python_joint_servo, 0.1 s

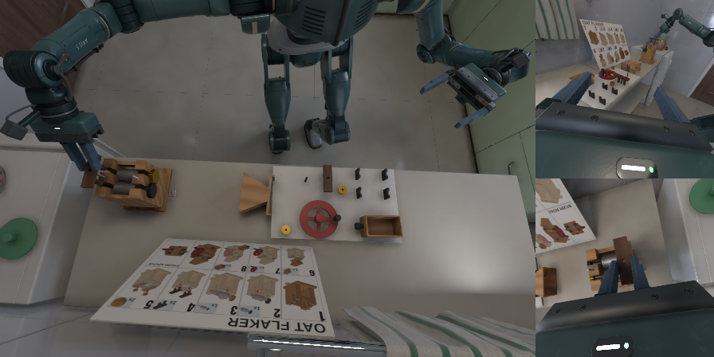R joints 124 96 -100 84 -95 79 -1, 421 -640 210, 55 -10 -83, -19 -98 -1, 23. L joints 2 33 22 122 -67 76 -53, 389 218 190, 35 -93 -7, -93 -34 -10, 110. Torso joints 303. Base. Camera 673 -250 739, -29 2 -96, 14 99 -2
right.servo_j([2.163, 1.677, -1.751, 1.473, -1.654, 1.379, -0.020])
right.gripper.move(0.023)
left.servo_j([0.028, 0.583, 0.390, 2.129, -1.173, 1.324, -0.926])
left.gripper.move(0.110)
torso.move(0.303)
base.move(0.000, 0.000, 0.000)

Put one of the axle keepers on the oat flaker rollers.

right.servo_j([2.161, 1.681, -1.750, 1.478, -1.663, 1.376, -0.012])
right.gripper.move(0.013)
